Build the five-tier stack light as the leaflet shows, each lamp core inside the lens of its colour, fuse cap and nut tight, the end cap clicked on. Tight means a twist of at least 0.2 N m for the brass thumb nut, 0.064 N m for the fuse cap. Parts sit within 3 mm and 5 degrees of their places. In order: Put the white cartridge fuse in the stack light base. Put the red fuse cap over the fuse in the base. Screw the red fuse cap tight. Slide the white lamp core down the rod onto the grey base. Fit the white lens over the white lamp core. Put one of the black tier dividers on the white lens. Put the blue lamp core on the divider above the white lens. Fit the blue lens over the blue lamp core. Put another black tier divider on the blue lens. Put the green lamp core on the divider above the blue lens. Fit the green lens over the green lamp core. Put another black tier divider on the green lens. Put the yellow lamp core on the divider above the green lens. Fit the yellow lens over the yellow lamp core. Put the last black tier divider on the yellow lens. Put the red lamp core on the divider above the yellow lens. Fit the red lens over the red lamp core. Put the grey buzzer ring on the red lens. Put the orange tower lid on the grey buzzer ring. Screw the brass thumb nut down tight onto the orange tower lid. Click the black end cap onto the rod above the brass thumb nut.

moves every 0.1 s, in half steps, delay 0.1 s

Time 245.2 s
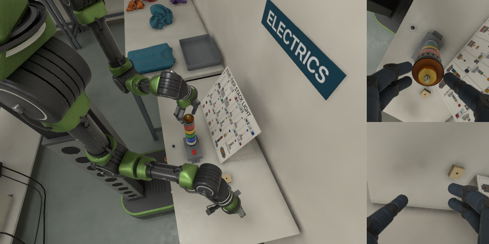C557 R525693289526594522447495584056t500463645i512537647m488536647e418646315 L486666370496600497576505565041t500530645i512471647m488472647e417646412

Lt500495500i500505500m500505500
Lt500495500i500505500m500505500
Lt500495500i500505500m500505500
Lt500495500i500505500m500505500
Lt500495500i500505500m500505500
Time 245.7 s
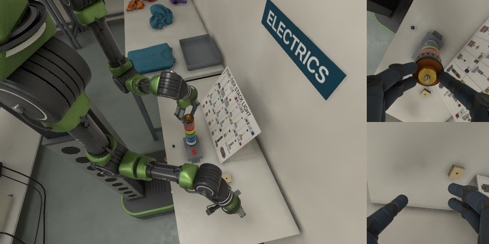C557 R525693289526594522447495584056t500463645i512537647m488536647e418646315 L486666370496600497576505565027t500522645i512478647m488478647e417646412

L497500501500502500500t500495500i500505500m500505500
L497502501t500495500i500505500m500505500
L497502501500504500500t500501500i500505500m500505500
L497502501500506500500t500501500i500505500m500501500
L497504501500512500500t500494498i500503499m500504499
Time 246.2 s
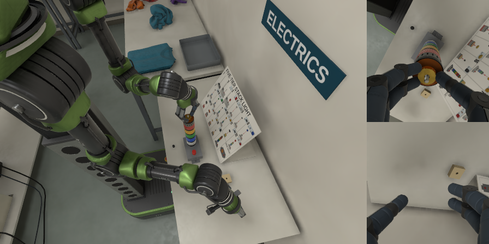C557 R525693289526594522447495584056t500463645i512537647m488536647e418646315 L486666370496600497577505563020t500520646i512484647m488483647e416646412

L497504501500542500500t500485494i500508496m500510496
L499504502500578500500t500477490i500514493m500516493
L497504501500602500500t500477490i500516493m500517493
L497502503500612500500t500479491
L496502500498616499500
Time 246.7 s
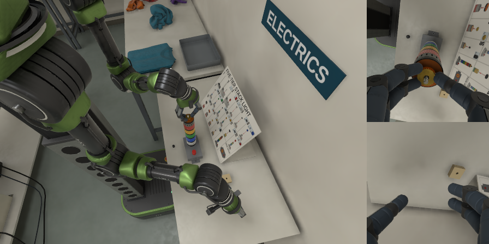C557 R526693289526594522447495584056t500463645i512537647m488536647e418646315 L486666370495600499597505524015t500517644i512485646m488484646e413647416

L496502500498612499500
L497502503499580497500
hold
hold
hold
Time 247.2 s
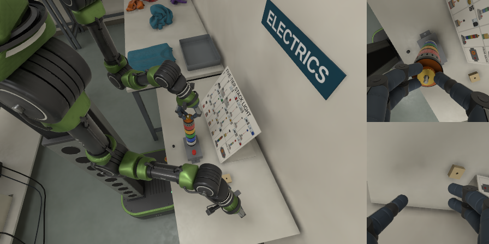C557 R525693289526594522447495584056t500463645i512537647m488536647e418646315 L486666369496600502594504465015t500517644i512484646m488485646e408647420

hold
Lt500485494i500513495m500512495
Lt500495499i500504499m500504499
Lt500501500i500499500m500499500
L496500505t500502500i500498500m500498500
L497494503500500500500t500503500i500497500m500497500
L497484501500498500500t500504500i500496500m500496500
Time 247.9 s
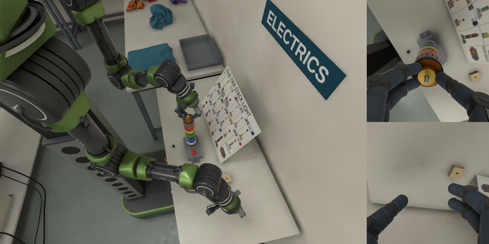C557 R525693289526594522447495584056t500463645i512537647m488536647e418646315 L486666370496600502593504465021t500520645i512482646m488482647e408647420

L498466499t500505500i500494500m500494500
L493454497t500505501
L470460493501498498500t500502501
L441480489503494499500t500501501
L414506485503486499500
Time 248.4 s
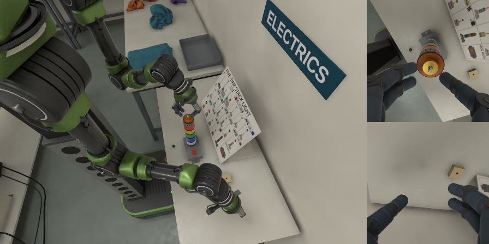C557 R526693289526594522447495584056t500463645i512537647m488536647e418646315 L483659369497600502594504466031t500525645i512477646m488476647e410647419

L400528483503476499500
L401546481503466499500
L412556482502460501500
L428568485502456501500
L440576488502454501500
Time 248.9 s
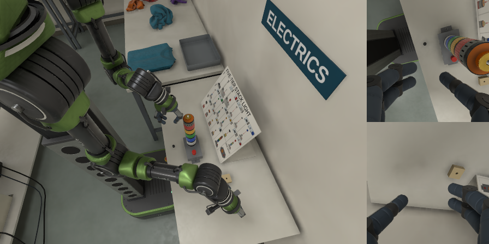C557 R525693289526594522447495584056t500463645i512537647m488536647e418646315 L462669365496600503599504491032t500525646i512476646m488476647e401646429

L453582492500454500500
L467588496500456500500
L480590500500456500500
L492592503500456500500
L501590507498454499500
